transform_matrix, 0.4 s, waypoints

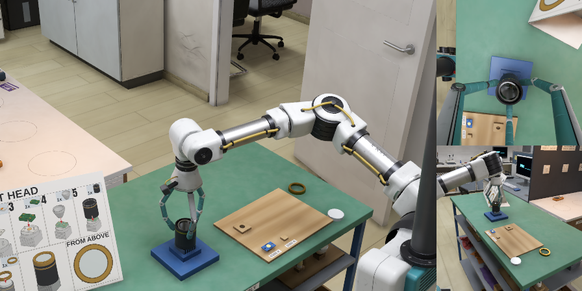R 627 71 106, 0 0 -100, 91 -41 0, 53, tips 0 -32 199, 28 16 199, -29 17 199. Base. Camera -357 993 1170, 59 -62 -51, -71 -71 4
matrix: 0.414 0.910 -0.003 0.627 0.910 -0.414 0.000 0.071 -0.001 -0.002 -1.000 0.106; gripper: 0.053; thumb: 0.000 -0.032 0.199; index: 0.028 0.016 0.199; middle: -0.029 0.017 0.199
base: 0.000 0.000 0.000

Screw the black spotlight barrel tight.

matrix: 0.938 0.346 -0.004 0.627 0.346 -0.938 0.000 0.071 -0.004 -0.002 -1.000 0.106; gripper: 0.038; thumb: 0.000 -0.020 0.196; index: 0.012 0.007 0.195; middle: -0.014 0.005 0.195
